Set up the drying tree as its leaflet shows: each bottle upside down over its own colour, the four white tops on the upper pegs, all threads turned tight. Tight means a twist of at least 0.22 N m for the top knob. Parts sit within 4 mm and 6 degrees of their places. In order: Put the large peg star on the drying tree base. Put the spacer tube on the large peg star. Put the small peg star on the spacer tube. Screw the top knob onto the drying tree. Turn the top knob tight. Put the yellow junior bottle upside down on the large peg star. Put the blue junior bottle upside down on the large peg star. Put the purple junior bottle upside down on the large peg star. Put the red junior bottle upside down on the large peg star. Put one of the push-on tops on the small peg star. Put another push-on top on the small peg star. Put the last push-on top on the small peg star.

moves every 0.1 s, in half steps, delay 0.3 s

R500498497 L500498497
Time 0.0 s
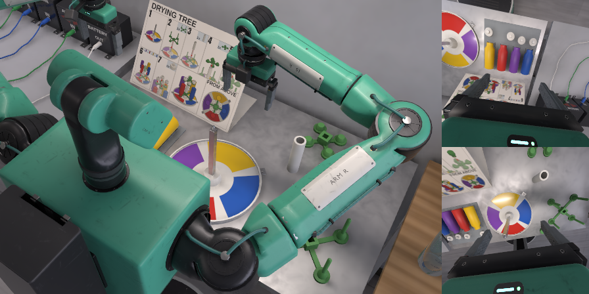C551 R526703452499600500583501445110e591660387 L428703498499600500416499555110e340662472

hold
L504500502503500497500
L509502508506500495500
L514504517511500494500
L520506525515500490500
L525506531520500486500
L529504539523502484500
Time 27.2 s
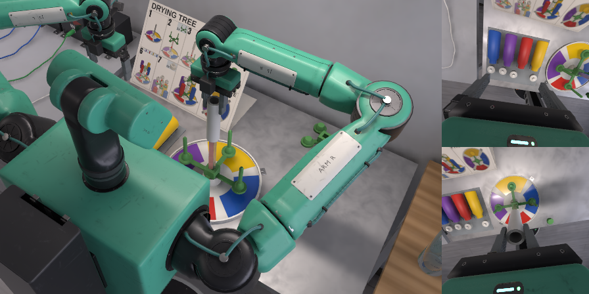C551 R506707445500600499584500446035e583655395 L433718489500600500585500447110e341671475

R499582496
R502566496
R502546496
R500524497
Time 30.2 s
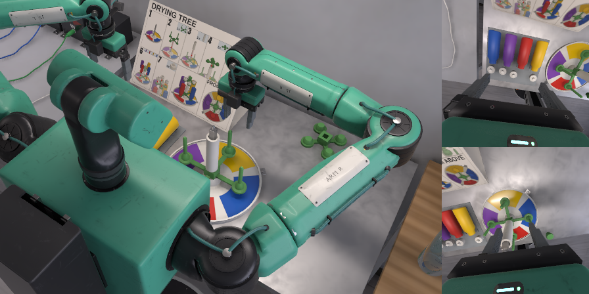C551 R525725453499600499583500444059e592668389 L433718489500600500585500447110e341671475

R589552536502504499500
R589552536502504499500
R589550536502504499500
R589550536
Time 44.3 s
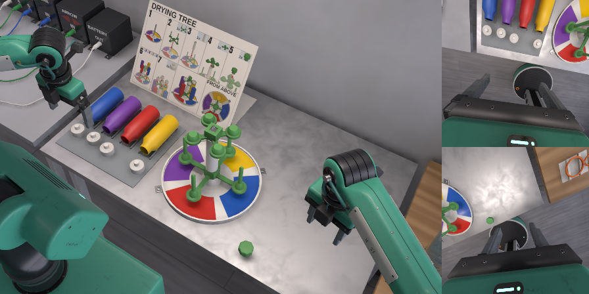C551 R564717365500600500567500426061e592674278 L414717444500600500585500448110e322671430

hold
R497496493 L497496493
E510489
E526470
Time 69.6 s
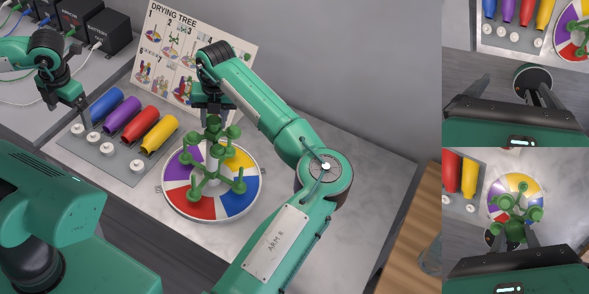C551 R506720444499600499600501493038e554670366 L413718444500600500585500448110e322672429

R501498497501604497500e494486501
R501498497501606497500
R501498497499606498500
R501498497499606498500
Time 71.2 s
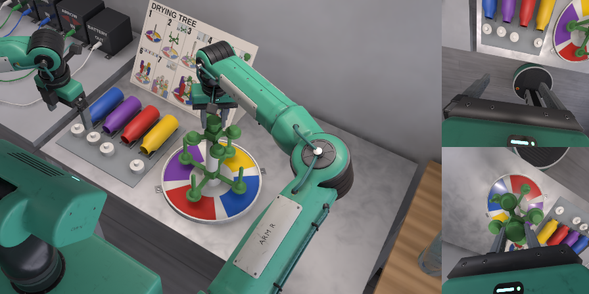C551 R505721445499600499400499500038e551658364 L413718444500600500585500448110e322672429

R503498496500606496500
R503498496498604497500
R503498496498604497500
R503498496498604497500
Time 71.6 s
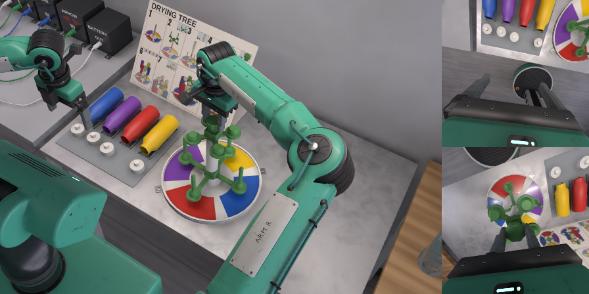C551 R505721445499600500430499572038e550654363 L413718444500600500585500448110e322672429

R503498496498606497500
R503498496496606497500
R503498496497606499500e472472504
R503498496499602498500
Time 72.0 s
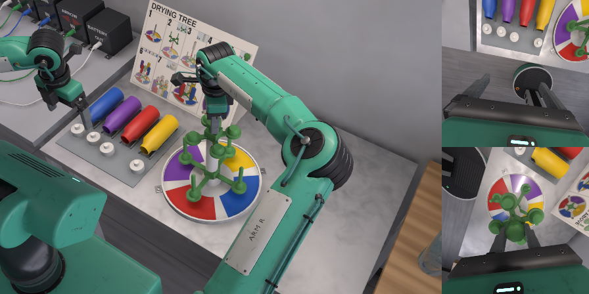C551 R505721445499600500510500599038e546647363 L413718444500600500585500448110e322672429

R503498496499570498500
R503498496499528498500
R503498496500506500500
hold
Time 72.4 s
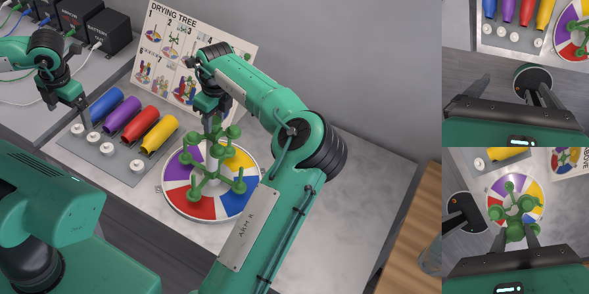C551 R505721444499600499571501570038e541641362 L413718444500600500585500448110e322672429

R503498496500500500513
hold
hold
hold
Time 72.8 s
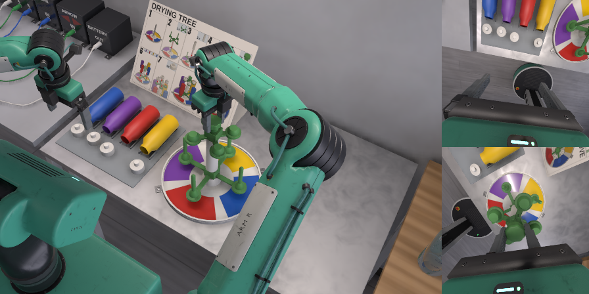C551 R505721444499600499573501568039e541641362 L413718444500600500585500448110e322672429

R501498497500496500500
R501498497500464500500
R500498496498424501500
R500498496498402501500
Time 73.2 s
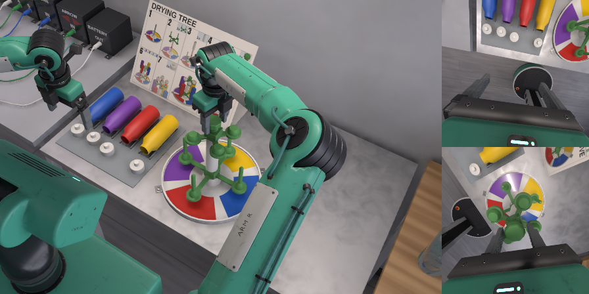C551 R506721444500600499572501569051e541641362 L413718444500600500585500448110e322672429

R501498497501394502500
R499500498501394502500
R501500497499396503500
R501498497498394501500
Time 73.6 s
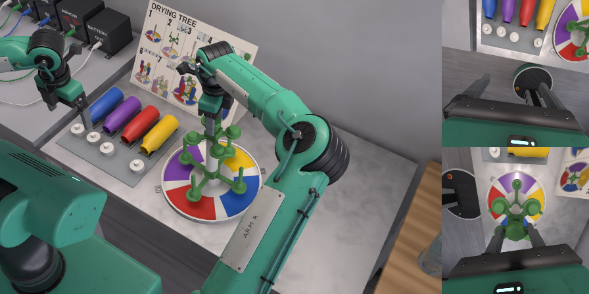C551 R506720444500600499524501597051e544645363 L413718444500600500585500448110e322672429

R501498497500394500500
R498498497501394502500
R500498496501396502500
R501498497501396502500
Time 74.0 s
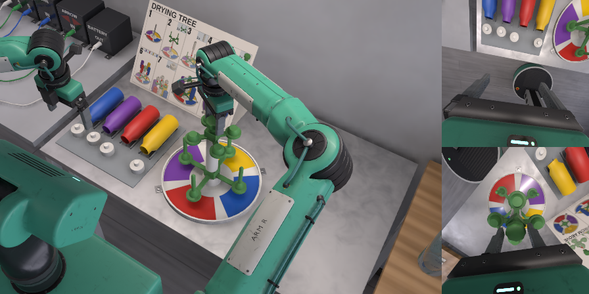C551 R506721444500600499440501580051e548652364 L413718444500600500585500448110e322672429

R501498497499396503500e504522507
R499498498498394501500
R499498498500394500500
R498498497501394502500
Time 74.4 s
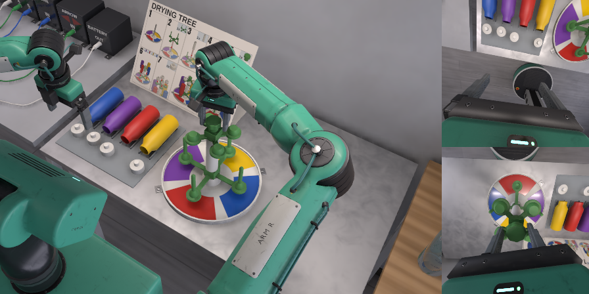C551 R506721444500600499403500524051e551656364 L413718444500600500585500448110e322672429

R500500496499396503500
R503498496499396503500
R501498497501394502500e504516503
R501498497501396502500
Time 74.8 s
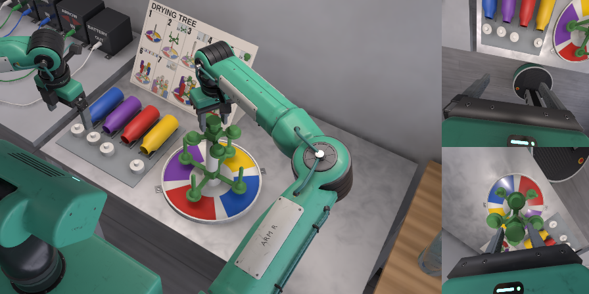C551 R505721444500600499414500449051e552660364 L413718444500600500585500448110e322672429

R501498497500396500500
R501498497500396500500
R501498497499394503500
R501498497499396503500
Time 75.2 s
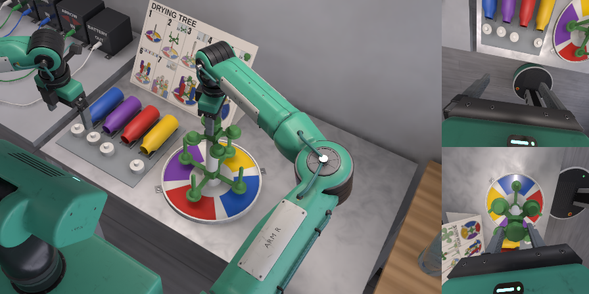C551 R505721444499600499476499403051e553664365 L413718444500600500585500448110e322672429

R501500497500394500500
R498498497500394500500e497510504
R500498496500394500500
R501498497499394503500
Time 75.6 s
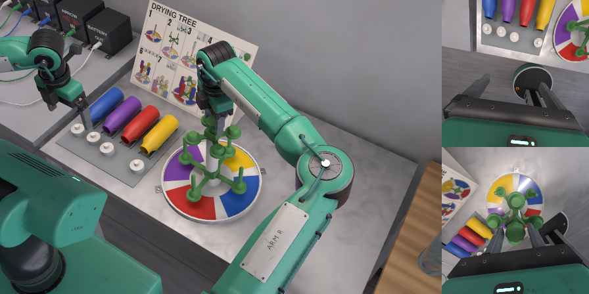C551 R506721444499600499559500419051e554669365 L413718444500600500585500448110e322672429

R501498497499398503500
R501498497500430500500
R500498496500470500500
hold
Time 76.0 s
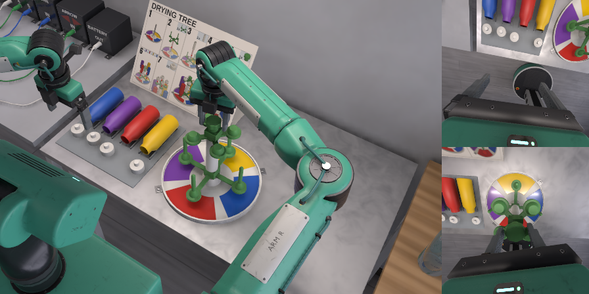C551 R506721444499600499597501475051e554670365 L413718444500600500585500448110e322672429

R501498497500500500460
R501498497502500499460
R501498497502500499460
R501498497500502500490
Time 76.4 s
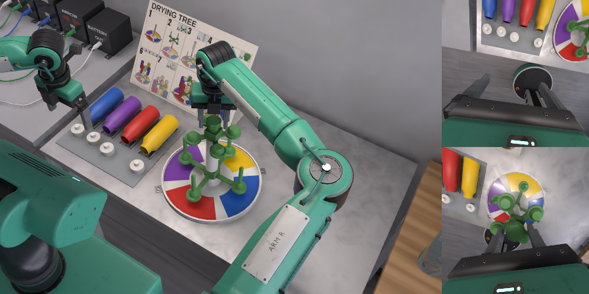C551 R505721444499600499600501497045e554671366 L413718444500600500585500448110e322672429

R501498497500504500490
R501498497500536500490
R501498497500576500500
R501498497501600497500e494486501
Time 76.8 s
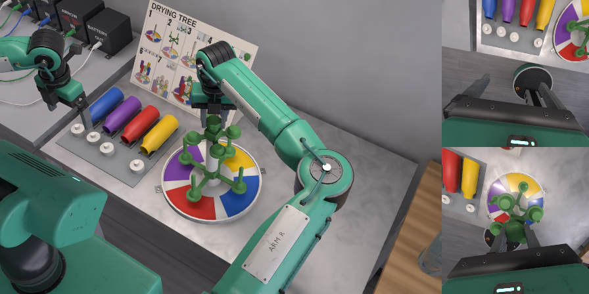C551 R506721444499600499600501496038e554671366 L413718444500600500585500448110e322672429

R501498497501606497500
R501498497501606497500
R501498497499604498500
R501498497499606498500e492484502
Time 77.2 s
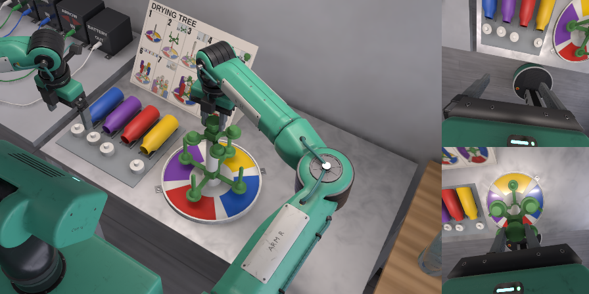C551 R505721444499600500576501435038e554669365 L413718444500600500585500448110e322672429

R501498497499606498500
R503498496499606498500
R503498496499606498500
R503498496499606498500
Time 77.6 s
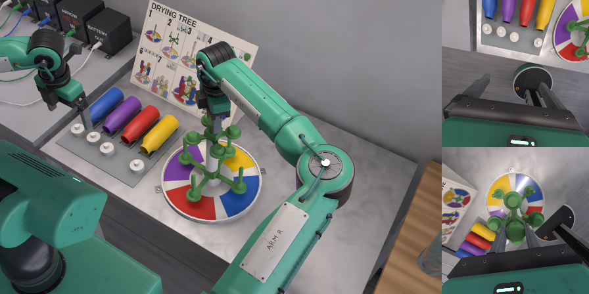C551 R505721444499600500519500402038e554667365 L413718444500600500585500448110e322672429

R503498496499606498500e489482504
R503498496499606498500
R503498496499606498500
R503498496499604498500
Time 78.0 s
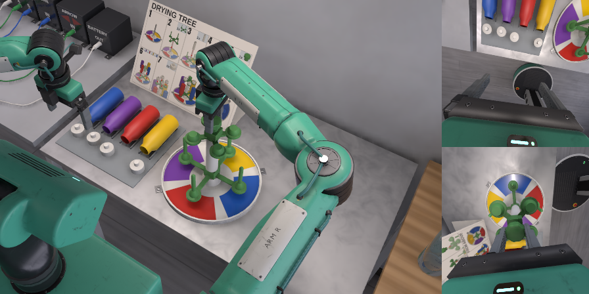C551 R505721445499600500444499417038e553664364 L413718444500600500585500448110e322672429

R503498496501606497500
R503498496501606497500e487476501
R503498496501606497500
R503498496500606496500
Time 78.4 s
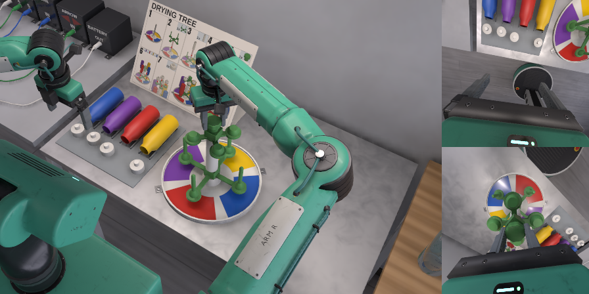C551 R505721445499600499402499481038e552660364 L413718444500600500585500448110e322672429

R503498496498606497500
R503498496498606497500
R503498496498606497500
R503498496498606497500e479474503
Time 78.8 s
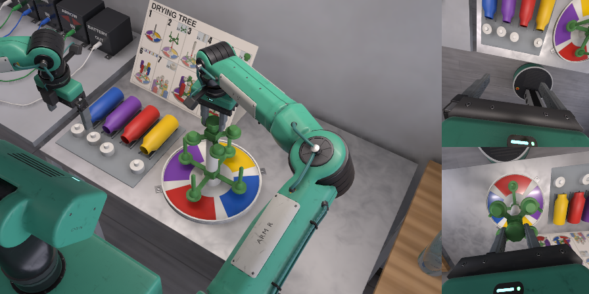C551 R505721445499600500417499556038e550655363 L413718444500600500585500448110e322672429

R503498496498606497500
R503498496498606497500
R503498496498604497500
R503498496496606497500
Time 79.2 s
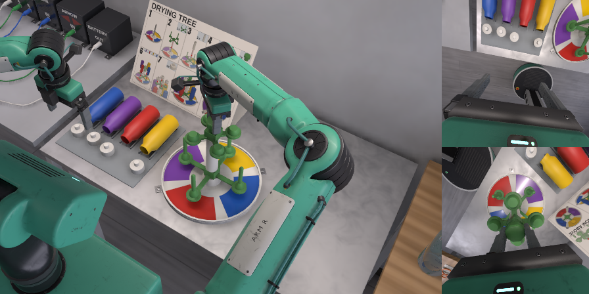C551 R505721445498600500481500598038e548651363 L413718444500600500585500448110e322672429

R503498496499602498500
R503498496499572498500
hold
R503498496500506500500
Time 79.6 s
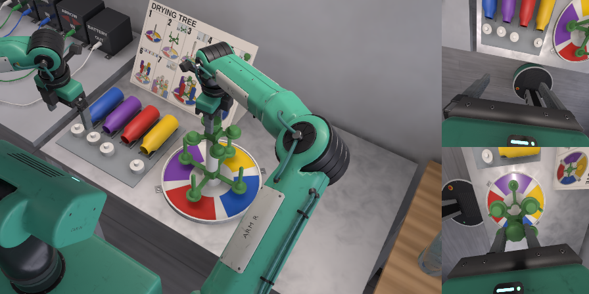C551 R505721444500600499556501583038e544645363 L413718444500600500585500448110e322672429

hold
hold
R503498496500498500513
hold
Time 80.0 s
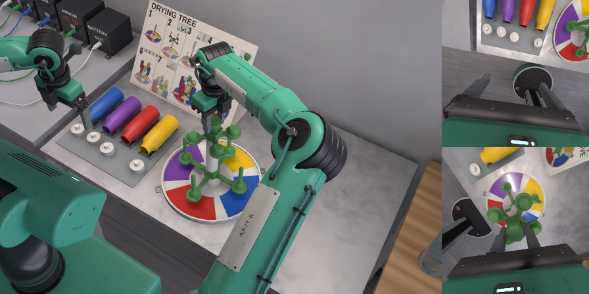C551 R505721444500600499573501568038e542643363 L413718444500600500585500448110e322672429

hold
hold
R498498497500496500500
R498498497500464500500
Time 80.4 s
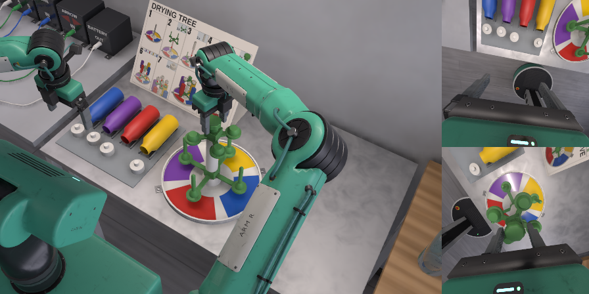C551 R506721444500600499573501568051e542643362 L413718444500600500585500448110e322672429

R501498497501424502500
R503500496499402503500
R501500497499394503500
R499498498501394502500
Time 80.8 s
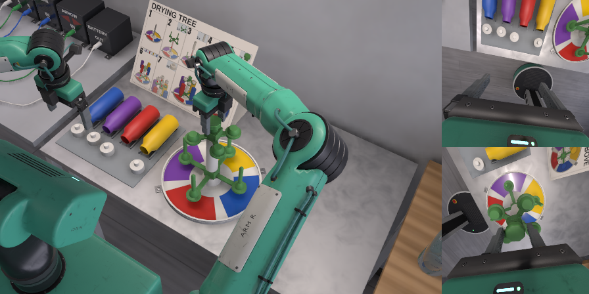C551 R505721444500600499559501581051e543643363 L413718444500600500585500448110e322672429

R499498498501394502500e507520505
R500498496500394500500
R500498496500394500500
R501498497499394503500
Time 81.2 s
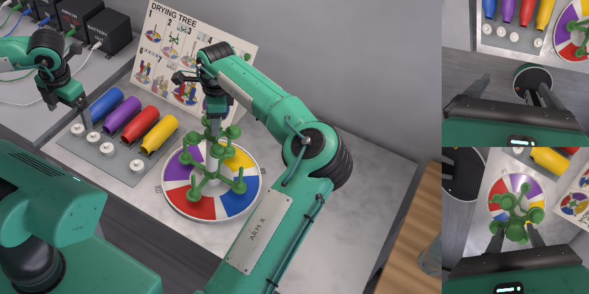C551 R506721444499600499485501599051e547650363 L413718444500600500585500448110e322672429

R502498499499398503500
R501500497501398502500
R500498496501396502500
R500498496501394502500
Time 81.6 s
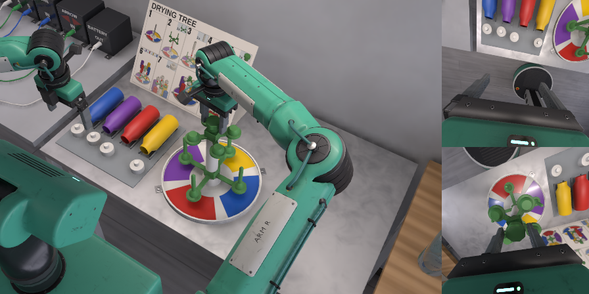C551 R506721444499600498419500559051e549654364 L413718444500600500585500448110e322672429

R501498497500394500500
R499498498498394501500
R499498498499396503500
R501500497499396503500e502516503
